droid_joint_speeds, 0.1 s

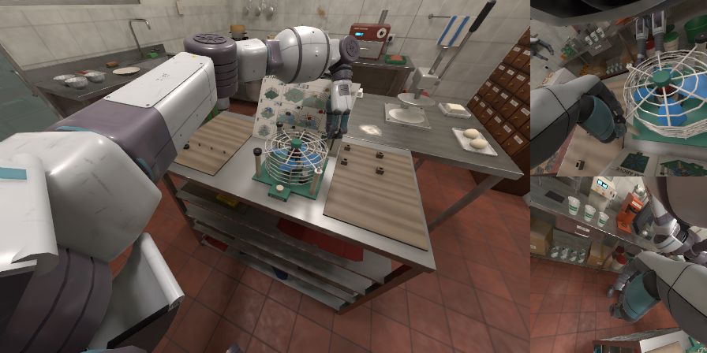R joints 167 53 -136 89 -46 115 32, 620 -439 285, 0 0 -100, -100 9 0, 36, tips 21 30 153, 30 86 155, 6 86 155. L joints 129 40 -100 60 133 -100 -110, 812 300 146, 2 -1 -100, 66 75 0, 19, tips 22 -37 153, 30 -76 155, 6 -77 155. Torso joints 363. Base. Head 45 45. Camera 215 57 495, 50 50 -70, 71 -71 0

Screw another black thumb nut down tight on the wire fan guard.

[0.00, 0.00, 0.00, 0.00, 0.00, 0.00, 0.00, 0.70, 0.000, 0.000, 0.000, 0.000, 0.000, 0.000, 0.000, 0.000, 0.000, 0.05, -0.29, -0.13, -0.12, -0.43, -0.62, -1.34, 0.96, -0.009, 0.025, 0.008, 0.006, -0.012, -0.001, 0.000, 0.000, 0.000, 0.000, 0.000, 0.000, 0.00, 0.00, 0.00]
